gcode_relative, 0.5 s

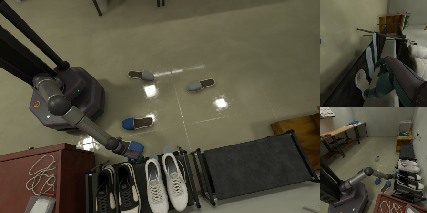R 805 6 225, 61 -44 -66, 59 81 0, 51, tips 15 2 124, 15 92 125, 6 44 75, -10 40 66, -21 39 60. Base. Camera 954 119 1308, -26 25 -93, 76 65 -3

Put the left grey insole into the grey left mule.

G91 G1 X35.3 Y-24.1 Z-21.6 A-3.3 B-4.3 C-0.5 S50.4
